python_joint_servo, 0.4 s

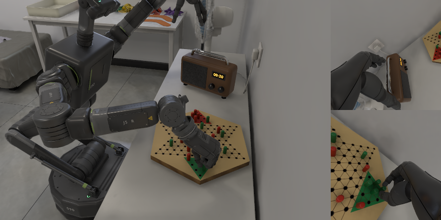R joints 121 53 -97 78 84 -61 23, 689 -343 46, 0 0 -100, 100 8 0, 3, tips 15 34 124, 16 60 126, 7 45 63, -10 43 56, -22 42 51. L joints 154 33 -85 87 98 -100 55, 512 137 330, 0 0 -100, -100 0 0, 96, tips 15 12 123, 21 -106 124, 4 -106 125, -13 -107 122, -28 -104 102. Torso joints 105. Base. Camera 734 -895 625, -24 78 -57, 96 29 0
right.servo_j([2.114, 0.924, -1.694, 1.354, 1.462, -1.066, 0.395])
right.gripper.move(0.003)
right.move_thumb(0.015, 0.034, 0.124)
right.move_index(0.016, 0.060, 0.126)
right.move_middle(0.007, 0.045, 0.063)
right.move_ring(-0.010, 0.043, 0.056)
right.move_little(-0.022, 0.042, 0.051)
left.servo_j([2.684, 0.577, -1.492, 1.519, 1.704, -1.748, 0.961])
left.gripper.move(0.096)
left.move_thumb(0.015, 0.012, 0.123)
left.move_index(0.021, -0.106, 0.124)
left.move_middle(0.004, -0.106, 0.125)
left.move_ring(-0.013, -0.107, 0.122)
left.move_little(-0.028, -0.104, 0.102)
torso.move(0.105)
base.move(0.000, 0.000, 0.000)

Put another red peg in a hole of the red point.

right.servo_j([2.127, 0.918, -1.685, 1.347, 1.468, -1.086, 0.390])
right.gripper.move(0.008)
right.move_thumb(0.015, 0.030, 0.124)
right.move_index(0.015, 0.063, 0.126)
right.move_middle(0.007, 0.044, 0.070)
right.move_ring(-0.010, 0.041, 0.062)
right.move_little(-0.021, 0.039, 0.054)
